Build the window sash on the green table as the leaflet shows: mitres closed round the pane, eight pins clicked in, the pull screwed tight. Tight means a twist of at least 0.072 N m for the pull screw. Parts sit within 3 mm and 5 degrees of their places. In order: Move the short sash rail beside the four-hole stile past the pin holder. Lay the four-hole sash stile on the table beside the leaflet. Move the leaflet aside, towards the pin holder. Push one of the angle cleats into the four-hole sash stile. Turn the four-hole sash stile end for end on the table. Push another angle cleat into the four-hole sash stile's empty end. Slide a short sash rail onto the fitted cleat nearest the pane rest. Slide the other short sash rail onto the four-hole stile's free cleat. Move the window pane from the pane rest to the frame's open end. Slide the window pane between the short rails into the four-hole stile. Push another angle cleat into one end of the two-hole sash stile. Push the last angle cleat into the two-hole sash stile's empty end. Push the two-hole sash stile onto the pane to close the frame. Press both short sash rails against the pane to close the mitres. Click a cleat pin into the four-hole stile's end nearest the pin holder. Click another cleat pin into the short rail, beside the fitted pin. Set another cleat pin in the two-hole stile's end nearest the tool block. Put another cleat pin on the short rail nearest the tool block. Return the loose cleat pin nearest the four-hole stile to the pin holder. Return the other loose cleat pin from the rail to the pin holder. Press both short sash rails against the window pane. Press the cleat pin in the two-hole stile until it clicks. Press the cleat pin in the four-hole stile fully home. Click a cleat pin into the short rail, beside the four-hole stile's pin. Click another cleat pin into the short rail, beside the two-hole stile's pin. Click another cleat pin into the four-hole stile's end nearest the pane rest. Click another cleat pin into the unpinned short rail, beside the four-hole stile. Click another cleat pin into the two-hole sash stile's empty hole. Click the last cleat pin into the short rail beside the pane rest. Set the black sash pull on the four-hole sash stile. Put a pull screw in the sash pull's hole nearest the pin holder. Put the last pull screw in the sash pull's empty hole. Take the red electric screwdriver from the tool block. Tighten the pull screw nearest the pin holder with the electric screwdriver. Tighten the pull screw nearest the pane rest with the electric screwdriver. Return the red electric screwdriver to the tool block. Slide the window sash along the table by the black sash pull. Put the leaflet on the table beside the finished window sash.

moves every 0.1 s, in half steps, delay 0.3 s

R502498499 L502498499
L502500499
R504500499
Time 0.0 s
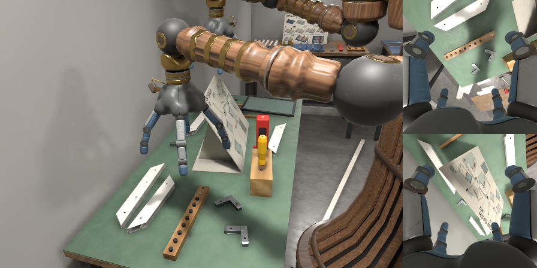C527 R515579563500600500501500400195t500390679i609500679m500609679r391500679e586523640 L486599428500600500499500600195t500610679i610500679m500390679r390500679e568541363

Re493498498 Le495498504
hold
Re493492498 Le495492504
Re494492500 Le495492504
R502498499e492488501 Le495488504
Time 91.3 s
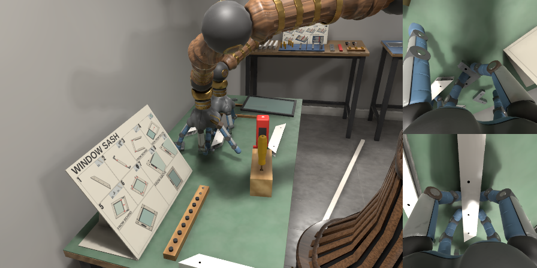C527 R516658564501600502555502416051t500464677i535503678m503535677r466498677e597545613 L499651510501600499476499403013t500515678i627500672m500483678r384500677e517524423

Rt502513494
Rt502513494
Rt502513494
Rt502513494 L506498500501500502500
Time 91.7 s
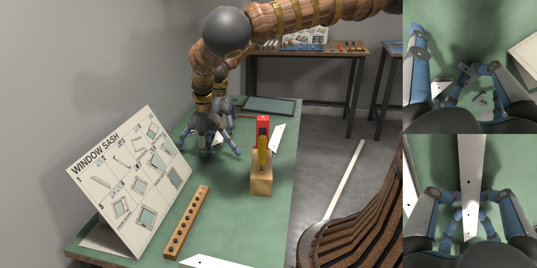C527 R516658563501600502555502416051t500464677i535503678m503535677r466498677e597545613 L499653511500600499478499403013t500515678i627500672m500483678r384500677e517526425

Rt502513494 L519504499501500504500
Rt502513494 L535510495501500504500
Rt502513494 L543514494502500506500e502508495
Rt502513494 L542514497502500506500
Rt502513494 L536510503
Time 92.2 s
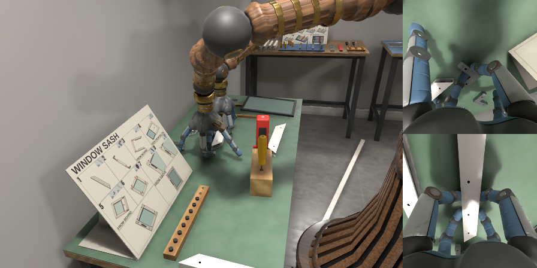C527 R516658563501600502555502416051t500464677i535503678m503535677r466498677e597545614 L500654511499600500478500403013t500515678i627500672m500483678r384500677e517527424

Rt502513494 L526506511501500502500
Rt502513494 L514502514
Rt502513494 L508498516
Rt502513494 L506496515
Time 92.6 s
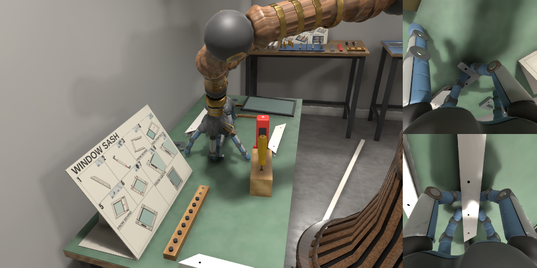C527 R516658563501600502555502416051t500464677i535503678m502535677r466498677e597545614 L509657510496600501478500403013t500515678i627500672m500483678r384500677e518528423

Rt502513494 L506498515
Rt502513494 L504498516
Rt502513494 L504498516
Rt502513494 L505498513
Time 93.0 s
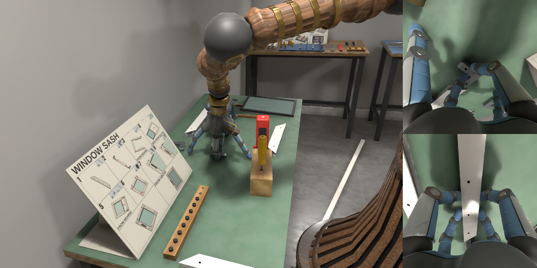C527 R516658563501600502555502416051t500464677i535503678m503535677r466498677e597545614 L510657514495600501478500403013t500515678i627500672m500483678r384500677e518530425

Rt502513494 L506498515
Rt502513494 L507498519
Rt502513494 L509498522e496506527
Rt502513494 L508496527e495502530
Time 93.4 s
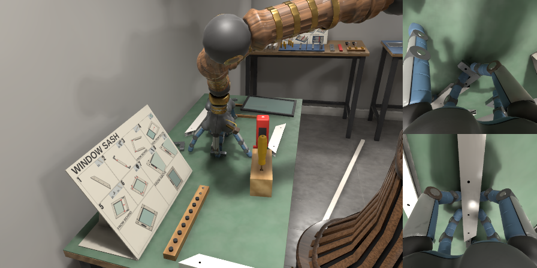C527 R516658563501600502555502416051t500464677i535503678m503535677r466498677e597545614 L511657517495600501478500403013t500515678i627500672m500483678r384500677e517531428

Rt502513494 L508496527
Rt502513494 L506498515
Rt502513494 L504498505
Rt502513494
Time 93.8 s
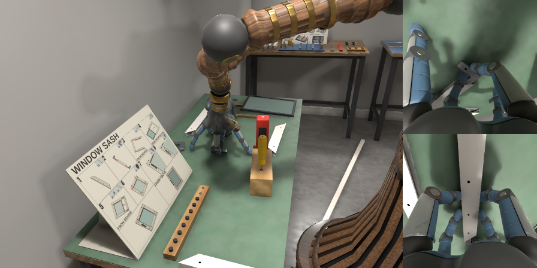C527 R516658563501600502555502416051t500464677i535503678m503535677r466498677e597545614 L512657522495600501478500403013t500515678i627500672m500483678r384500677e516531432

Rt502513494
Rt502513494 Lt500490494i502500499m500515492
Rt502513494 Lt500497498i501500500m500505497
Rt502513494 Lt500501500m500499500
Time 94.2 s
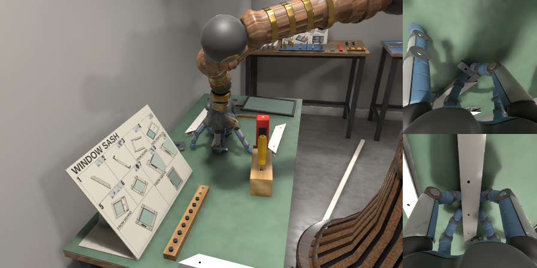C527 R516658563501600502555502416051t500464677i535503678m503535677r466498677e597545613 L513657523495600501478500403013t500515678i627500672m500483678r384500677e516532434

Rt502513494 Lt500501500i499500501m500499500
Rt502513494 Lt500501500m500498500
Rt502513494 Lt500502500m500498500
Rt502513494 Lt500506500i504500497m500494500r494500497
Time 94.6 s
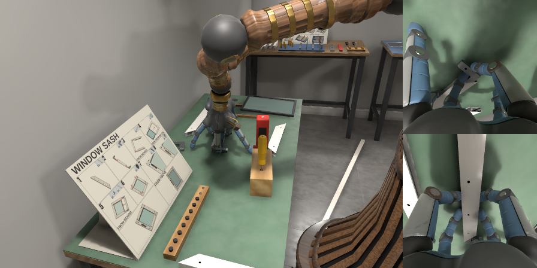C527 R516658563501600502555502416051t500464677i535503678m503535677r466498677e597545614 L513657524495600501478500403015t500517679i628500672m500482678r384500677e516532434

Rt502513494 Lt500510500i511500492m500492500r483500491
Rt502513494 Lt500508500i511500492r480500489
Rt502513494 Li512500491r482500488
Rt502513494 L503498501502500499500i510500492m499496501r488500491
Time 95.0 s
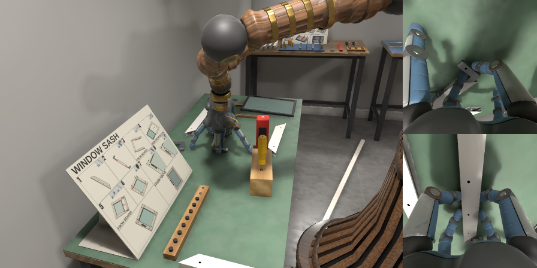C527 R516658563501600502555502416051t500464677i535503678m503535677r466498677e597545614 L512657524495600501478500403024t500522679i628500672m500478678r381500676e516532434

Rt502513494 L501496497517500493500i508500493m499495502r495500496
Rt502513494 L500490494534500487500
Rt502513494 L496486489549500483500r495500496e542532381
Rt502513494 L492486490555502481500m500501500r495500495
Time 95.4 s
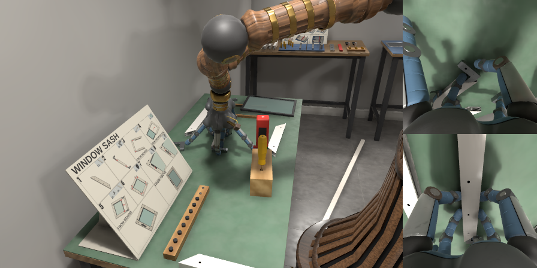C527 R516658563501600502555502416051t500464677i535503678m502535677r466498677e597545614 L513657524496600504477503403034t500528679i643500661m501475678r362500665e516532433

Rt502513494 L480490499544500487500
Rt502513494 L475496512529500493500r495500496
Rt502513494 L487498522514500499500r497500497
Rt502513494 L503500529
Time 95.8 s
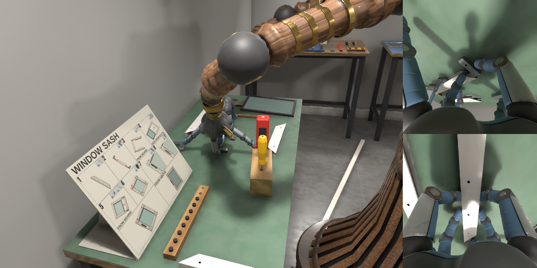C527 R516658563501600503555502416051t500464677i535503678m503535677r466498677e597545614 L511655523509593537480538410037t500528679i646500658m500471679r358500661e524538410

Rt502513494 L509498529r495500496
Rt502513494 L509498522r497500497
Rt502513494 L508498516502500499500
Rt502513494 L508498514r495500496
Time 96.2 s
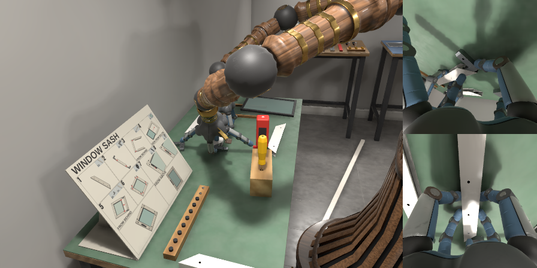C527 R516658563501600502555502416051t500464677i535503678m502535677r466498677e597545614 L509654528510588545480547414036t500528679i646500658m500472679r359500662e528544406

Rt502513494 Lr497500497
Rt502513494
Rt502513494 L503498503r495500496
Rt502513494 Lt500498500r497500497
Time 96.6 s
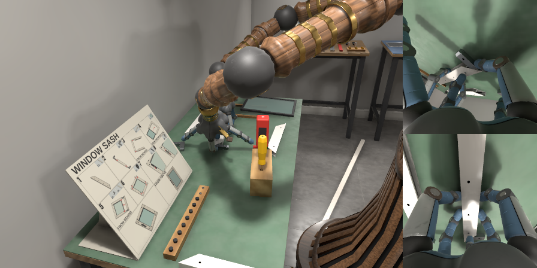C527 R516658563501600502555502416051t500464677i535503678m503535677r466498677e597545614 L510654532511588546480547414037t500529679i646500658m500472679r358500661e527545409

Rt502513494 L502496499t500498499e496494506
Rt502513494 L499490481498500501500r495500496
Rt502513494 L494484464493500503500r497500497
Rt502513494 L492472447476500505500
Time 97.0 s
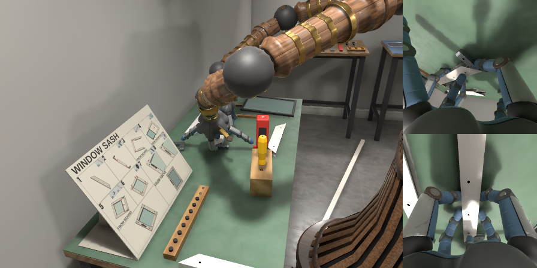C527 R516658563501600502555502416051t500464677i535503678m503535677r466498677e597545614 L510654532510588546480547414037t500529679i646500658m500472679r358500661e527545409

R502498499t502513494 L493460438461500509500t500501501r495500496
R496488500502504499500t502513494 L492456436452500510500r495500496e461402548
R489480498500508500500t502513494 L491458439451500511500e463408559
R476482494499512503500t502513494 L494464451459500510500r497500497e472430556
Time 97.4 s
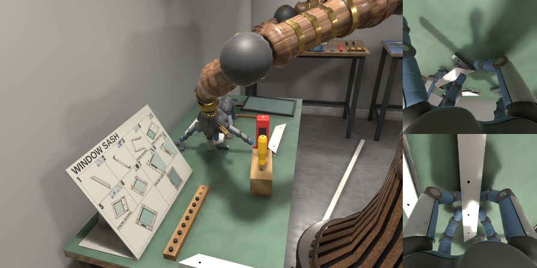C527 R516658563501600502555502416051t500464677i535503678m503535677r466498677e597545614 L508650522508593535479536409035t500527678i646500658m500472679r360500663e526537407

R471492492497514503500t502513494 L496472467471500507500e481456546
R483506494498510501500t502513494 L499486481484500502500e489482532
R495514498t502513494
R500510500t502513494 L504498499
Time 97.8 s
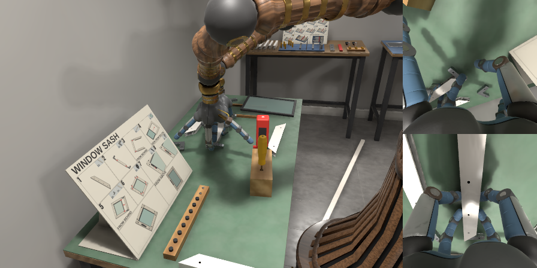C527 R512656563500600501549501413051t500464677i535503678m503535677r465498677e596544612 L505642509500600505478505403036t500528679i646500658m500472679r355500659e519518416

Rt502513494
Rt502512494
Rt502512494
Rt502512494 Lm500499500
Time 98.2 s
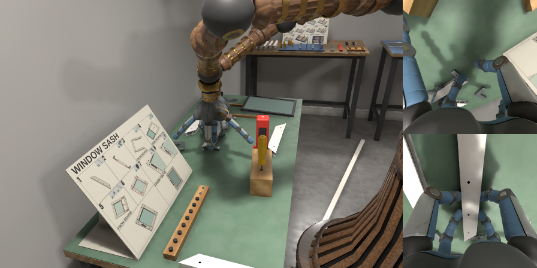C527 R510658562501600501546500411051t500464677i535503678m503535677r465498677e594546609 L505641507500600501478501402036t500528679i646500658m500472679r354500658e518515419

Rt502512495 Lt500512504i495500504m500488504r505500504
Rt502512495 L503498501t500538508i484500512m500462508r516500512
Rt502512495 Lt500556505i472500517m500436503r528500517
Rt502513495 Lt500559498i470500517m500433496r530500517
Rt502513495 Lt500545492m500453492
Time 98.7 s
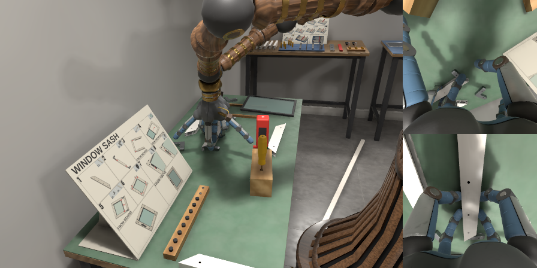C527 R510658562500600501546500411051t500464677i535503678m502535677r465498677e594546609 L505641507500600500478500402041t500530680i645500658m500470680r355500658e518515419

Rt502513495 Lt500526493
Rt502512494r515513493
Rt502512494
Rt502512494 Li499500500r501500500
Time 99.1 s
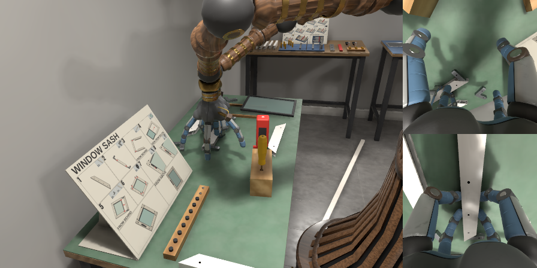C527 R510658562500600500546500411051t500464677i535503678m502535677r465498677e594546609 L505641507500600500478500402181t500599683i614500677m500399682r386500677e518515419

R503500501499500503500t501509496i485494493m495486494r511504495 Lt500493500i496500500m500502500r504500500
Rt500503499i495496498m496495498r504504499 Lt500487500i491500500m500508500r509500500
Rt500499500i501500500m500501500r499500500 Li489500500m500512500r511500500
R504500500500500500500t500499500r499501500 Lt500492500i489500500m500511500r511500500
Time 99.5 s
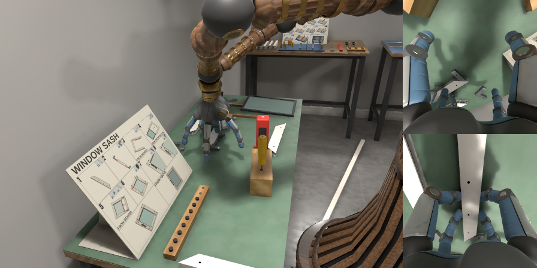C527 R510658562500600501546500411051t500464677i535503678m502535677r465498677e594546609 L505641507500600500478500402195t500610679i610500679m500391679r390500679e518515419

Rt500498500i502499500m500502500r498501500 Lt500495500i489500500m500511500r510500500
Rt500498500i503499500m500503500r498502500 Lt500495500i489500500m500511500r510500500
Rt500493501i508499501m499508501r493502501 Lt500495500i489500500m500511500r510500500
Rt500485501i516497501m498517501r485503501 Lt500494500i489500500m500511500r510500500
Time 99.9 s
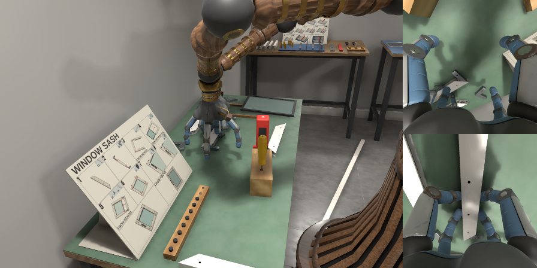C527 R510658562500600500546500411053t500463677i536504677m503536677r464496677e595547609 L505641507500600500478500402174t500597679i598500679m500403679r402500679e518515419

Rt500483501i518496501m497519501r483503501 Lt500493500i489500500m500511500r510500500
Rt500485501i516496501m497517501r484502501 Lt500492500i489500500m500511500r511500500
Rt500490501i512497501m497512501r489502501 Lt500492500i489500500m500511500r511500500
Rt500497501i504499501m499504501r496501501 Lt500492500i489500500m500511500r511500500
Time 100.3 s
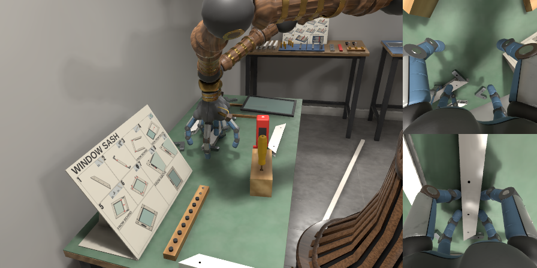C527 R510658562500600500546500411067t500456678i543503678m502542678r457499678e595546609 L505641507500600500478500402154t500590679i584500679m500416679r414500679e518515419

Rt500503500i498500501m500498501r502500501 Lt500492500i488500500m500512500r511500500
Rt500505500i497501501r504499501 Lt500491500i488500500m500512500r512500500
Rt500505500i496501500m501496500r504499500 Lt500491500i488500500m500512500r512500500
Rt500502499m501496499r504499499 Lt500489500i488500500m500512500r512500500
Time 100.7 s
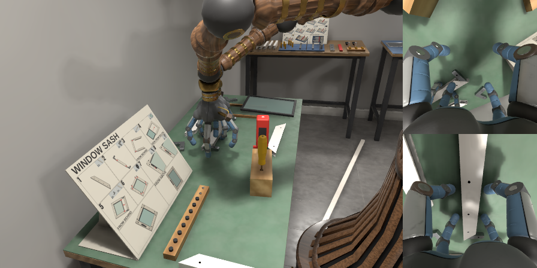C527 R510658562500600500546500411097t500441679i557499678m499558678r444501678e595546609 L505641507500600500478500402131t500580679i571500679m500429679r427500679e518515419

Rt500508498i487501497m500487497r514500497 Lt500488500i494500500m500506500r506500500
Rt500514496i479501494m500480494r521500494 Lt500488499i495500499m500505499r506500499
R502502499t500515496i477500493m500479494r522500493 Li498500499m500502499r502500499
Rt500494503i507500503m500508503r491500503 Lt500497499i492500498m500508498r509500498
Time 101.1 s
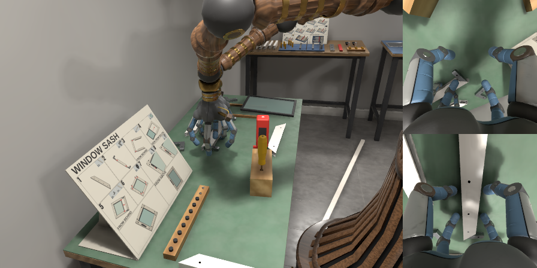C527 R510658562500600500546500411088t500447679i555499679m500554679r446500679e595546609 L505641507500600500478500402105t500568679i557500679m500444679r441500679e518515419

Rt500488504i515499505m499515505r484501505 Lt500499500i499500500m500501500r502500500
Rt500486504i518499505m498518505r482502505 Lt500496501
Rt500491502m499512502r489501502
Rt500498500r493501501 Lt500499500i499500500m500501500r502500500
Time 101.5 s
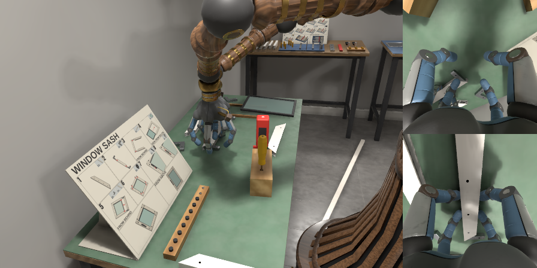C527 R510658562500600500546500411060t500459676i539501675m501539675r461498675e595547609 L505641507500600500478500402088t500556678i551500678m500449678r447500678e518515419

R504500500t500502499i505500501 Lt500498499i501500500m500499500r500500501
R504482500t500503499
R506460500500502500500m500501501r499500500 Lt500499500r499500500
R514440499500514500500i497500499m500496499r503499499e501468519
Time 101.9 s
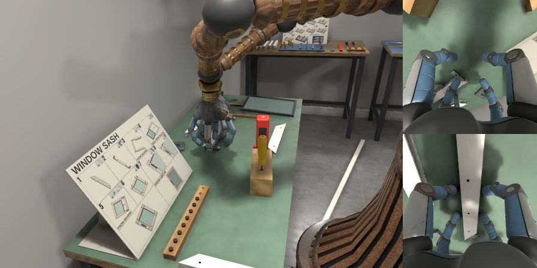C527 R510657562500600500546500411090t500445680i553500679m500555679r446500679e595546609 L505641507500600500478500402084t500553679i551500679m500449678r449500679e518515419

R526436494500530500500i495500499m501495499r505499499e506468526
R540454493500552500500m501495499e511480528
R552478490499568498500e516498526
R558490490499574498500e521508526
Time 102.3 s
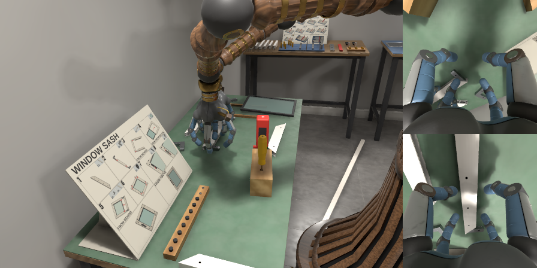C527 R511650562500600500542500409089t500448679i556500680m499557680r444500679e595542613 L505641507500600500478500402084t500552679i552500679m500449679r449500679e518515419

R560494488499576498500e523512525
R560496488499576498500e524516523
R560494488499578498500e526518522
R560494489499578498500e526520522
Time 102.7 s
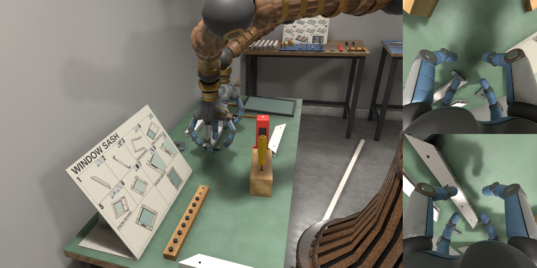C527 R521643560499600501495500400085t500448679i552500679m500552679r448500679e600539621 L505641507500600500478500402084t500552679i552500679m500448679r449500679e518515419

R558496490500576500500e528524521
R558496490500576500500e529526519
R560494488499578498500e531528518
R560494488499578498500e529532514
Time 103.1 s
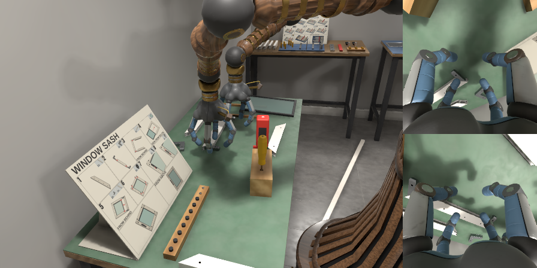C527 R534642557499600500440500420084t500448679i552500679m500552679r448500679e606542627 L505641507500600500478500402084t500552679i552500679m500448679r449500679e518515419

R558494488499576498500e531534514
R560496488499576498500e535538512
R560496489500576500500e536542510
R560496489500576500500e537544507
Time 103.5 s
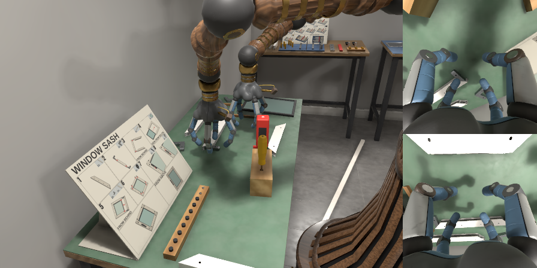C527 R546641554499600501405499469084t500448679i552500679m500552679r448500679e613549632 L505641507500600500478500402084t500552679i552500679m500448679r449500679e518515419

R560496489499578498500e538546504
R558494488499578498500e539550500
R558494488500576500500e542552497
R556496489500572500500e541550495
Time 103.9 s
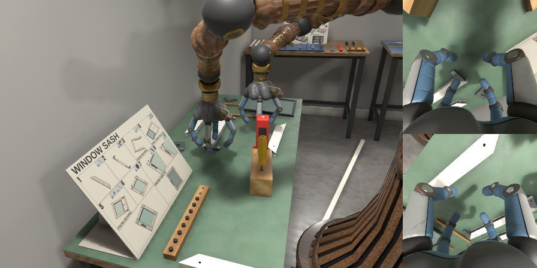C527 R559640552499600500404499527084t500448679i552500679m500552679r448500679e622558635 L505641507500600500478500402084t500552679i552500679m500448679r449500679e518515419

R552496490502566499500
R540498493501552497500
R528498495499536498500
R516498498500520500500
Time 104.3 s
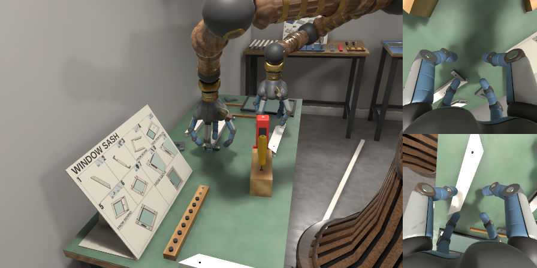C527 R572639549499600500435500576084t500448679i552500679m500552679r448500679e632569635 L505641507500600500478500402084t500552679i552500679m500448679r449500679e518515419

hold
hold
hold
hold
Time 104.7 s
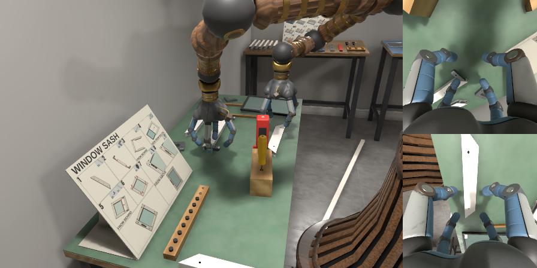C527 R578639548499600500461500592084t500448679i552500679m500552679r448500679e638576633 L505641507500600500478500402084t500552679i552500679m500448679r449500679e518515419

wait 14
L503498503
L505498517500494500500
L506500538500486500500
L508500564500478500500
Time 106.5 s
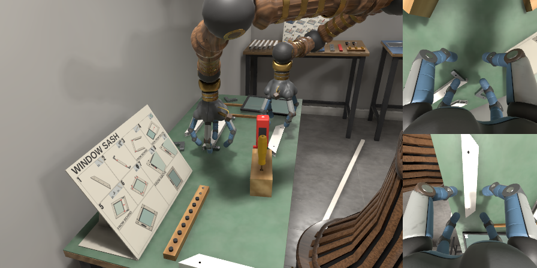C527 R578639548500600500461500592084t500448679i552500679m500552679r448500679e638576633 L505641507500600500478500402084t500552679i552500679m500448679r449500679e518515419

L509500584500470500500e484522575
L513502598498466501500e484524592
L514502608499462503500e488530597
L514502613501460502500e494532599
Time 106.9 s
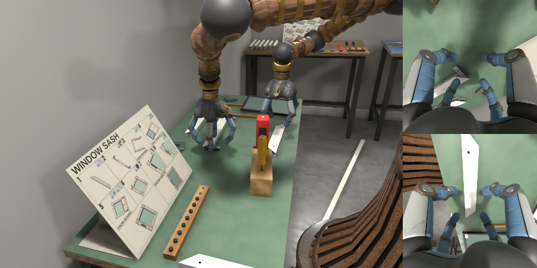C527 R578639548500600500461500592084t500448679i552500679m500552679r448500679e638576633 L506641516500600501488501401084t500552679i552500679m500448679r449500679e516518426

L513500611501460502500e499532601
L513500600501464502500e503528591
L511500588501468502500e507524583
L509500567503476501500e507516562
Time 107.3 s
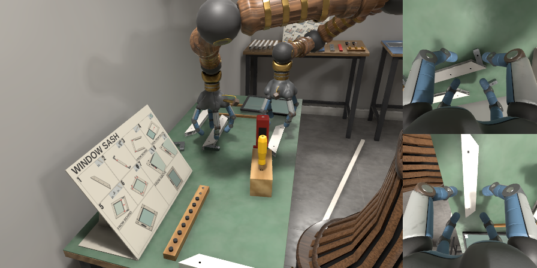C527 R578639548500600500461500592084t500448679i552500679m500552679r448500679e638576633 L508642539500600500518500402084t500552679i552500679m500448679r449500679e514524446

L507500545503484501500
L504498522
L502498506501498502500
hold
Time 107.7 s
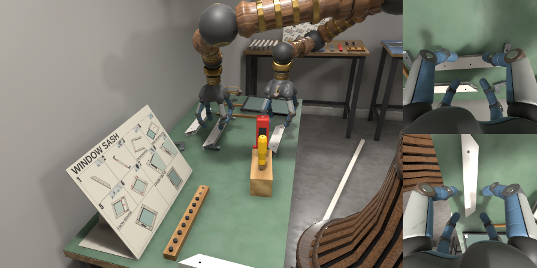C527 R578639548500600500461500592084t500448679i552500679m500552679r448500679e637576633 L510643558500600499541499409084t500552679i552500679m500448679r449500679e515528464

hold
L502498499
hold
hold
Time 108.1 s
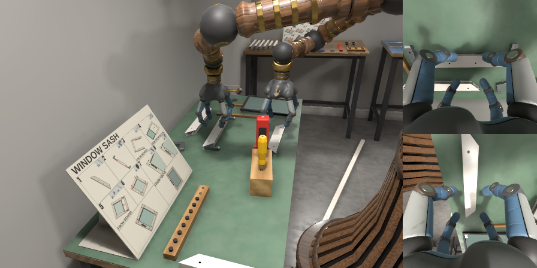C527 R578639548500600500461500592084t500448679i552500679m500552679r448500679e638576633 L510643561499600500545500411084t500552679i552500679m500448679r449500679e515529467

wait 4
R502524499 L503518501499498498500
R501550497e506510493 L501538504
R499566498e507514491 L504552505502498499500
R502568499500500500500e511518489 L501554504
R504556499 L503546501
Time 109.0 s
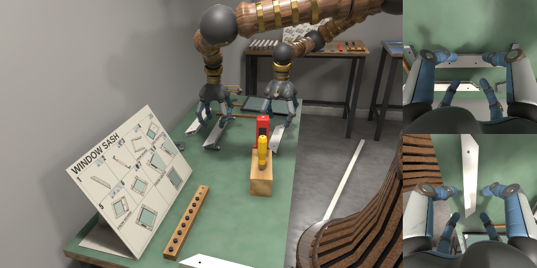C527 R578641548500600500461500592084t500448679i552500679m500552679r448500679e638577632 L510644562500600500545500411084t500552679i552500679m500448679r449500679e515530467

R502536499 L504528499
R503518501 L504512499
L502502499
hold
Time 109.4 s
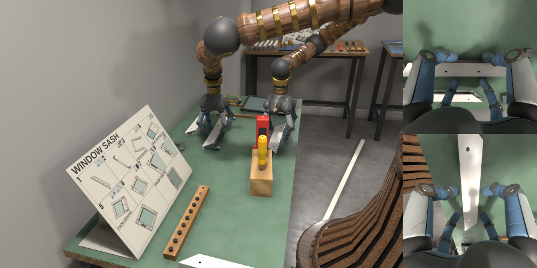C527 R578655547501600500461500592084t500448679i552500679m500552679r448500679e640581630 L510656563501600500546500411084t500552679i552500679m500448679r449500679e517537470

Rm499500500
R502500499t500502500i497500500m499497500r502500500 Lt500498500i498500500m500502500r502500500
Rt500505500i495500500m499495500r505500500 Lt500495500i496500500m500504500r504500500
hold
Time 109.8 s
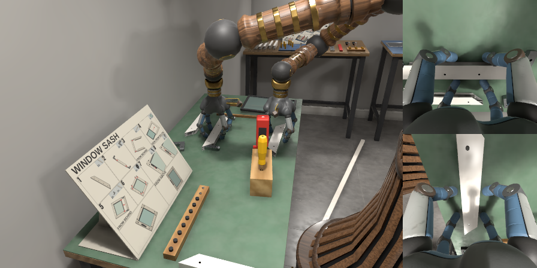C527 R578658548500600500461500592084t500448679i552500679m501552679r448500679e641582630 L510658562500600500546500411084t500552679i552500679m500449678r449500678e518539470

Rt500504500i495500500m500495500r505500500 Lt500495500i496500500m500504500r504500500
Rt500504500i495500500m500495500r505500500 Lt500495500i496500500m500504500r504500500
Rt500504500i495500500m500495500 Li496500500m500504500r504500500
Rt500504500i495500500m500495500r504500500 Lt500495500i496500500m500504500r504500500
Rt500504500i495500500m500495500r504500500 Lt500496500i496500500m500504500r504500500
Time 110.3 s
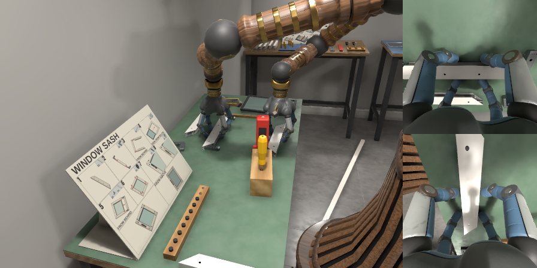C527 R578658548500600500461500592073t500453679i547500679m500547679r453500679e641582630 L510658562500600500546500411074t500546679i548500679m500453678r452500678e518539470

Rt500504500i495500500m500495500r504500500 Lt500496500i496500500m500504500r504500500
Rt500504500i495500500m500495500r504500500 Lt500496500i496500500m500504500r504500500
Rt500499500i495500500m500499500r504500500 Lt500495500i496500500m500504500r504500500
Rt500499500i501500500m500501500r505500500 Lt500501500i496500500m500499500r499500500
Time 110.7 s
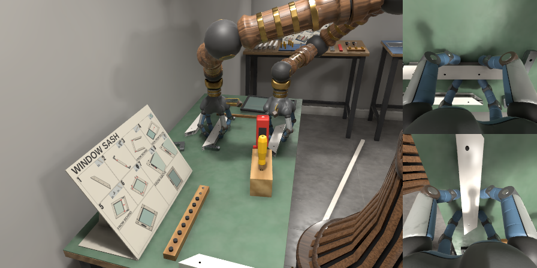C527 R578658548500600500461500592063t500459679i542500679m500541679r458500679e641582630 L510658562500600500546500411064t500541679i543500679m500458678r457500678e518539470

Rt500504499i496500499m500495499r504500499 Lt500501500i496500500
Rt500510497i487500495m500486495r512500495 Lt500496499i497500499m501505499r505500499
Rt500515494i479500491m500479491r519500491 Lt500489497i490500496m501514496r514500496
Rt500515494i479499491m499479491r520501491 Lt500484494i482499492m501522492r522500492
